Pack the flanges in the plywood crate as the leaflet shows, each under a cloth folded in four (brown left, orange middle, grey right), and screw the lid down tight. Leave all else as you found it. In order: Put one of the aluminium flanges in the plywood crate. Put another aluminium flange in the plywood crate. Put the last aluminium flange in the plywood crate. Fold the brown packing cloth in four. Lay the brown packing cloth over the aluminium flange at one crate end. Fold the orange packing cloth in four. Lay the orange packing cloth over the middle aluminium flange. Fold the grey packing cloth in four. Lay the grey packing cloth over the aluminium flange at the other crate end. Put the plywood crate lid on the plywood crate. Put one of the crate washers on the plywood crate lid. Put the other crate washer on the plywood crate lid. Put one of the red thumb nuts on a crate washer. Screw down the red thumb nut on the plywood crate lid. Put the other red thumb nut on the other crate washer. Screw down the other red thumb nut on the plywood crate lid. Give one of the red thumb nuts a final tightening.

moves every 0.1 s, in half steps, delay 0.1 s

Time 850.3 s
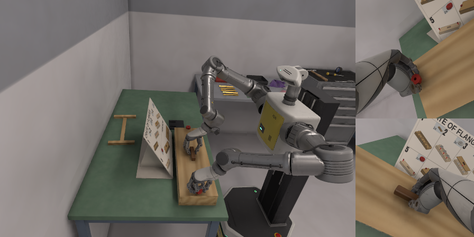C530 R535696492500599486400499494016t516534634i524565635m506566635r489566631e560598573 L539694424500600500600500505032t515473634i526426635m507425635r489454561e628606379

Rt496536484 Lr500501506
Rt496536484i498480492 Lt500501500r500501506
Rt496536484 L502498502500470500500r500501506e480506505
Rt496536484 L502498502500426500500
Rt496536484r500493497 L500498502498400500500
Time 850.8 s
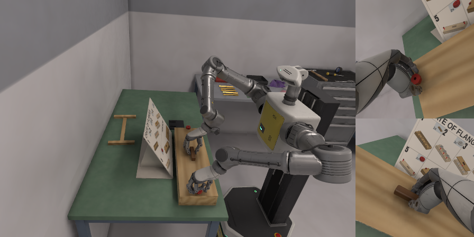C530 R535696492500599486400499494016t516534634i525565635m507566635r489566631e560598573 L539694424500600501596499529039t514477634i526422635m507422635r489456570e624607380

R504510502t496536484 L498498502498394500500r500500501
Rt496536484 L498498502498394500500
Rt496536484 L500498502498394500500e404496564
Rt496536484r500494498 L502498502496394498500
Rt496536484 L502498502496394498500e418504565
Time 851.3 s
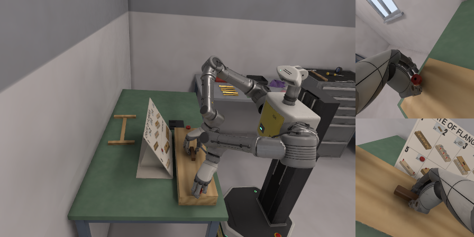C530 R535696492500599486400499494016t516534634i525565635m507566635r489566630e560598573 L539694424499600501529499596039t514477634i526422635m507422635r489456571e602605394

Rt496536484 L500500502498394498500
Rt496536484 L500498502498394498500
Rt496536484 L502498502498394498500e450532535
Rt496536484 L502500502500394498500
Rt496536484 L500500502500394500500
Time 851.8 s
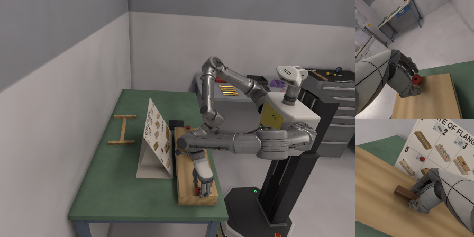C530 R535696492500599486400499494016t516534634i525565635m507566635r489566631e560598573 L539694424500600500436500577039t514477634i526422635m507422635r489456571e589611403

Rt496536484 L500500502500396500500
Rt496536484 L502498502500396500500e488536497
Rt496536484 L502500500500396500500
R504508500t496536484 L502498500502426500500
Rt496536484 L502498498502468500500
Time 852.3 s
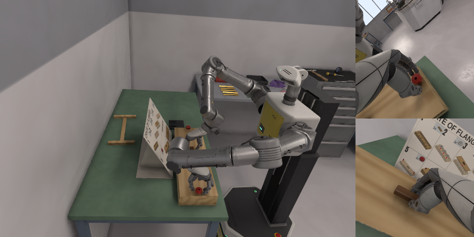C530 R535696492500599486400500494016t516534634i525565635m507566635r489566631e560598573 L539694424500600500400500498039t514477634i526422635m507422635r489456571e588619401

Rt496536484 L502498500502492500500
Rt496536484
Rt496536484 L502500502
Rt496536484
Rt496536484 Li500501500
Rt496536484 Lt501496500i500504500m500504500
Rt496536484 Li500505500
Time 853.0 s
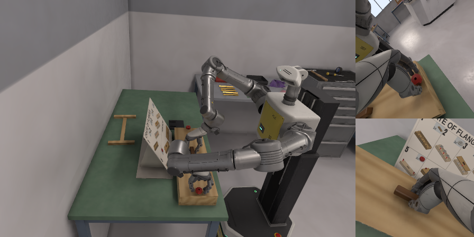C530 R535696492500599486400500494016t516534634i525565635m507566635r489566631e560598573 L539694424500600500400500495038t514476634i526423635m507422635r489456571e589620400

Rt496536484 Lt501496500i500505500m500504500
Rt495536484r500493497 Lt501496500i500505500m500504500
Rt495536484 Li500505500m500504500
Rt495536484 Lt501497500i500501500m500504500
Rt495536484 Lt500501500m500502500
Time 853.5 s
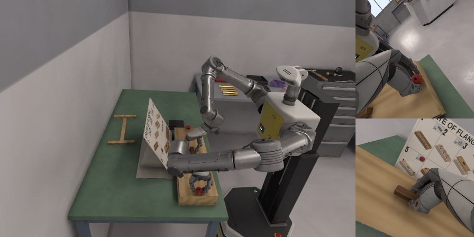C530 R535696492500599486400500494016t516534634i525565635m507566635r489566630e560598573 L539694424500600500400500495027t515471634i526429636m507429635r489456571e589620400

Rt495536484r500494498 Lt500496499i499504499
Rt495536484 Lt501491498i499507499m500503499r500500497
Rt495536484 Lt501490497m500504498
Rt495536484 Lt501490498i499506498m500505498r500500497
Rt495536484 Lt501490498i499507498r500500497
Rt495536484 Lt501490498r500500497
Rt495536484 Lt501490498r500500497
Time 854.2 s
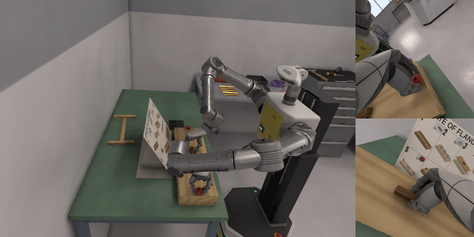C530 R535696492500599486400500494016t516534634i525565635m507566635r489566631e560598573 L539694424500600500400500495024t515470634i526430636m507429635r489456566e589620400

Rt495536484 L500498502500502500500t501490498r500499497
Rt495536484 L500498502500532500500t501490498r500499497
Rt495535484 L502498502500574500500t500490498r500499497
Rt495535484 L502498502500598500500t500489497m500506498e491470523
Rt495536484 L502498502498604500500t501488497i498508498r500499498
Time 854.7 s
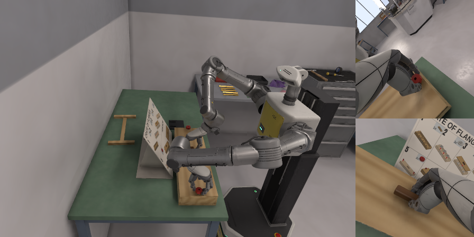C530 R535696492500599486400500494016t516534634i525565635m507566635r489566631e560598573 L539694424500600501408499539024t515470634i526430636m507429635r489455562e587616403

Rt495536485 L502498502498606502500t501486497m500507498
Rt495535485 L500498502498606502500t501486497r500498499
Rt495536485 L500498502498606500500t501486497e525466490
Rt495535485 L502498502498606500500t501487497
R504510500t495535485 L502498502500606500500t501487496
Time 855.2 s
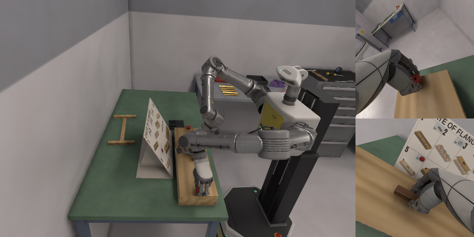C530 R535696492500599486400500494016t516534634i525565635m507566635r489566631e560598573 L539694424500600500482500598024t515470634i526430636m507429635r489453560e594607400

Rt495536484 L502498500500604500500t501487496
Rt495536485 L500498500500604502500t501487496e565486454
Rt495535485 L502498502500604502500t501486497
Rt495535485r500493497 L502498502500604502500t501486496
Rt495535485 L502498502502604500500t500486497
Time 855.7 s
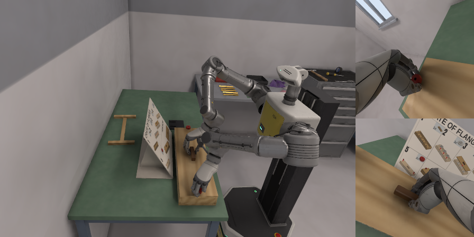C530 R535696492500599486400499494016t516534634i525565635m507566635r489566631e560598573 L539694424500600500571500570024t515470634i525431636m507430635r489453560e613604387

Rt495536485 L502498502502602500500t500486497e583514453
Rt495536485r500494498 L502498502502598502500t500486497
Rt495536484 L502498500502576502500t500486496
Rt495536484 L502498500504536502500t500486496
Rt495536484 L500498500504508502500t500486496i499508498
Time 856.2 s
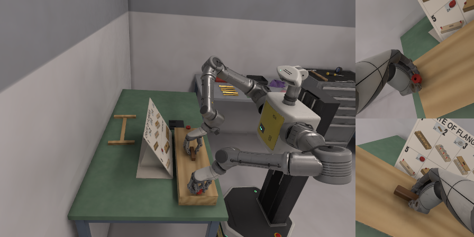C530 R535696492500599486400499494016t516534634i525565635m507566635r489566630e560598573 L539694424500600499600500505024t515470634i526430636m507429635r489453560e628608378

Rt495536485 Lt500486496
Rt495536485 Lt500486496
Rt495536485 Lt500486496
Rt495536485 L500498502500500500500t500486496
Rt495536484 L500498500t500486496
Rt495536484 Lt500486496i499507498
Rt494536484 Lt500486496
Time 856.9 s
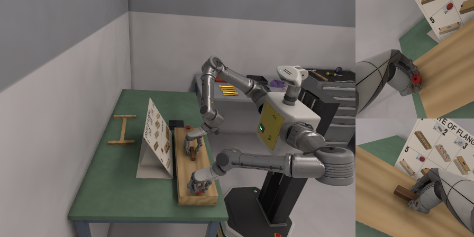C530 R535696492500599486400499494016t516534634i525565635m507566635r489566630e560598573 L539694424500600500600500505024t515470634i526431635m507430635r489453560e629608378

Rt494535485 Lt500486496
Rt494535485 Lt500486496
Rt494536485 Lt500489497i499505498m499504498
Rt494536485 Lt500496499i500502499m500501499
Rt494536485 Lt500501500i500499500m500499500
Rt494535485
Rt494536485 Lt500501500i500499500m500499500
Rt494536485 Li500499500m500499500
Rt494536485 L500498502t500502500i500497500m500497500
Rt494535485 Lt499506500i499492500m500494500r500501503
Rt494535485 Lt499507500m500494500r500503507
Rt494536485 Lt499504500r500503507
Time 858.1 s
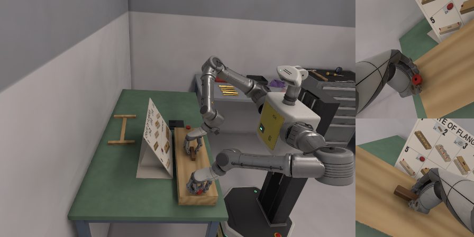C530 R535696492500599486400500494016t516533634i525565635m507566635r489566630e560598573 L538694424500600500600500505039t514477634i526423636m507423635r489454563e629608378

Rt494536485 Lt500499500i500499500r500502507
Rt494536485
Rt494535485 L502498502500494500500r500500503
Rt494535485 L502500502500456498500e471502508
Rt494535485 L502500502500416498500r500500501
